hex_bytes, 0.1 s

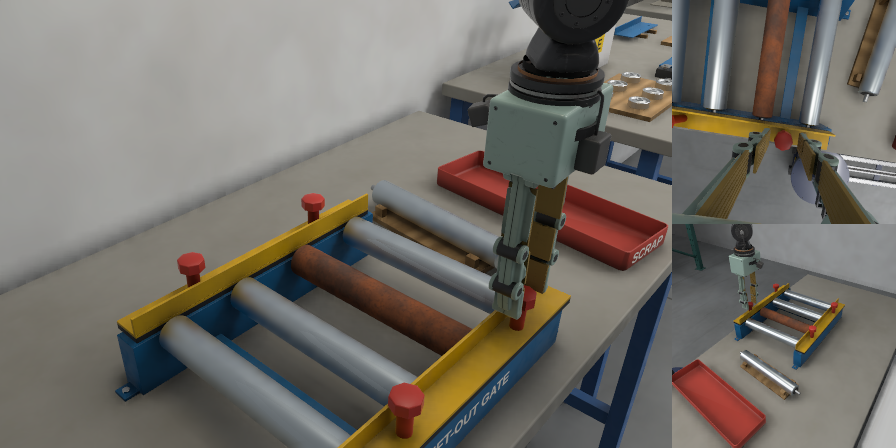R 221 455 626, 1 100 0, 66 -1 75, 54. Base. Camera 611, 0 51 86, 100 1 0

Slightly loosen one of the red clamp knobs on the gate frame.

80280080A80480180EB11800800800
